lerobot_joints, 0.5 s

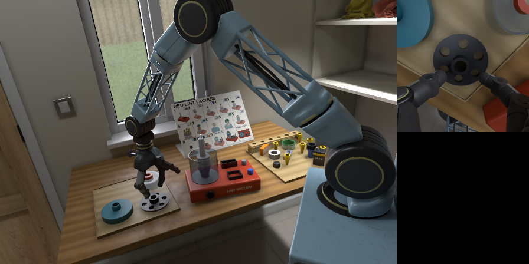R joints -1 41 -8 101 9 39 85, 737 -57 84, 0 0 -100, -12 -99 0, 54, tips 0 -40 176, 30 125 157, 0 37 178, -30 124 157. Torso joints 506. Base. Camera 119 649 699, 44 -80 -40, -89 -44 -10
{"j1.pos": -1.0, "j2.pos": 41.2, "j3.pos": -8.0, "j4.pos": 100.6, "j5.pos": 8.7, "j6.pos": 39.0, "j7.pos": 85.4, "grip.pos": 35, "thumb_x.pos": 0.0, "thumb_y.pos": -39.6, "thumb_z.pos": 176.1, "index_x.pos": 30.3, "index_y.pos": 124.6, "index_z.pos": 156.7, "middle_x.pos": 0.0, "middle_y.pos": 37.4, "middle_z.pos": 178.3, "ring_x.pos": -30.3, "ring_y.pos": 124.5, "ring_z.pos": 156.9, "t1.pos": 506.1, "forward.pos": 0.0, "left.pos": 0.0, "turn_left.pos": 0.0}

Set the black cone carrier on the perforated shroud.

{"j1.pos": -1.4, "j2.pos": 42.1, "j3.pos": -8.1, "j4.pos": 100.5, "j5.pos": 9.3, "j6.pos": 37.7, "j7.pos": 86.3, "grip.pos": 35, "thumb_x.pos": 0.0, "thumb_y.pos": -39.0, "thumb_z.pos": 175.5, "index_x.pos": 30.3, "index_y.pos": 125.0, "index_z.pos": 156.4, "middle_x.pos": 0.0, "middle_y.pos": 37.5, "middle_z.pos": 178.6, "ring_x.pos": -30.3, "ring_y.pos": 124.8, "ring_z.pos": 156.6, "t1.pos": 506.1, "forward.pos": 0.1, "left.pos": 0.0, "turn_left.pos": 0.0}
